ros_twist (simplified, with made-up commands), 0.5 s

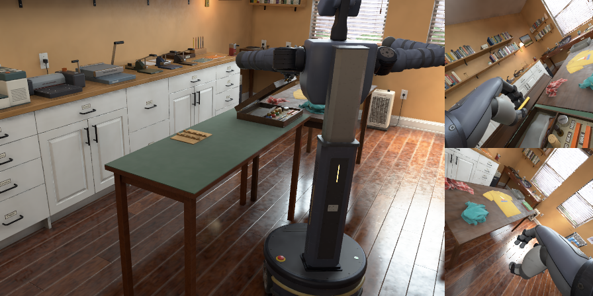R 520 -398 1103, 17 -3 -98, 97 -16 18, 39, tips 15 20 124, 24 74 126, 7 74 125, -10 40 66, -21 39 59. L 590 89 1041, 59 7 -80, -78 -19 -59, 8, tips 16 -32 124, 23 -58 126, 6 -53 125, -10 -43 56, -22 -41 51. Base. Camera -1725 606 1510, 93 -6 -37, -5 -100 3

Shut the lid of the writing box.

right_twist: {linear: {x: 0.000, y: 0.000, z: 0.000}, angular: {x: 0.00, y: 0.00, z: 0.00}}
right_gripper: {position: 0.039}
right_thumb: {thumb_x: 0.000, thumb_y: 0.000, thumb_z: 0.000}
right_index: {index_x: 0.000, index_y: 0.000, index_z: 0.000}
right_middle: {middle_x: 0.000, middle_y: 0.000, middle_z: 0.000}
right_ring: {ring_x: 0.000, ring_y: 0.000, ring_z: 0.000}
right_little: {little_x: 0.000, little_y: 0.000, little_z: 0.000}
left_twist: {linear: {x: -0.031, y: -0.047, z: -0.077}, angular: {x: 0.24, y: -0.14, z: -0.02}}
left_gripper: {position: 0.000}
left_thumb: {thumb_x: -0.003, thumb_y: 0.001, thumb_z: -0.002}
left_index: {index_x: 0.000, index_y: 0.000, index_z: 0.000}
left_middle: {middle_x: 0.000, middle_y: 0.000, middle_z: 0.000}
left_ring: {ring_x: 0.000, ring_y: 0.000, ring_z: 0.000}
left_little: {little_x: 0.000, little_y: 0.000, little_z: 0.000}
cmd_vel: {linear: {x: 0.000, y: 0.000}, angular: {z: 0.000}}
